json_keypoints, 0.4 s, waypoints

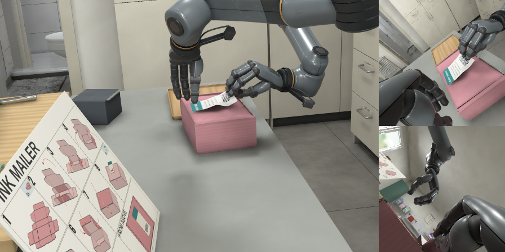R 438 -27 894, 90 11 -42, 37 31 87, 0, tips 17 42 122, 24 51 124, 6 51 124, -12 46 120. L 543 117 939, 0 1 -100, -14 99 1, 18, tips 17 -30 123, 25 -64 125, 6 -65 125, -14 -65 121. Base. Camera 556 1354 1321, 0 -94 -35, -100 3 -7
{"right": {"points": [330.1, -40.0, 944.4, 434.4, -29.7, 885.0, 441.8, -23.4, 902.5], "thumb": [16.5, 41.5, 122.0], "index": [23.8, 50.9, 123.9], "middle": [5.6, 50.6, 123.5], "ring": [-12.5, 45.7, 119.5]}, "left": {"points": [543.2, 115.8, 1059.5, 539.9, 136.2, 939.8, 545.3, 98.8, 939.2], "thumb": [17.0, -30.4, 122.8], "index": [25.1, -64.4, 124.6], "middle": [5.6, -65.0, 124.9], "ring": [-14.2, -65.4, 120.8]}, "base": [0.0, 0.0, 0.000]}

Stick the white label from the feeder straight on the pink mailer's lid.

{"right": {"points": [328.4, -39.6, 937.4, 432.8, -30.2, 878.0, 440.3, -24.1, 895.5], "thumb": [22.6, 61.6, 113.0], "index": [22.9, 35.2, 116.6], "middle": [5.6, 44.8, 120.5], "ring": [-12.5, 44.9, 119.1]}, "left": {"points": [543.1, 116.1, 1059.6, 539.6, 137.8, 939.9, 545.4, 97.7, 939.3], "thumb": [16.9, -28.2, 123.1], "index": [25.1, -65.1, 124.8], "middle": [5.6, -65.4, 125.1], "ring": [-14.5, -65.3, 120.9]}}
